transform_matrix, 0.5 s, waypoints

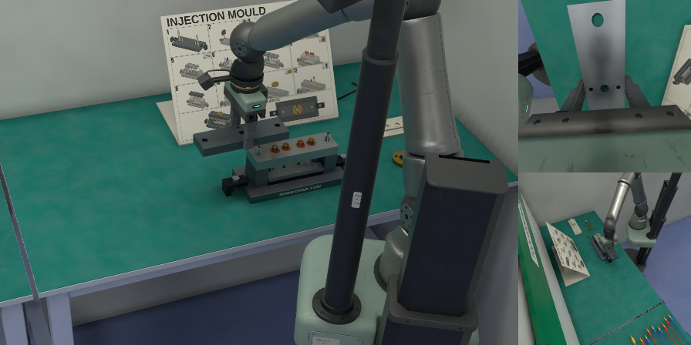R 308 378 149, 0 1 -100, 86 52 1, 58. Base. Camera -1151 245 1173, 79 5 -61, 11 -99 7
matrix: -0.518 0.856 0.000 0.308 0.856 0.518 0.011 0.378 0.010 0.006 -1.000 0.149; gripper: 0.058
base: 0.000 0.000 0.000

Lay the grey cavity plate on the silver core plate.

matrix: -0.490 0.872 -0.002 0.361 0.872 0.490 0.014 0.278 0.013 0.005 -1.000 0.150; gripper: 0.048
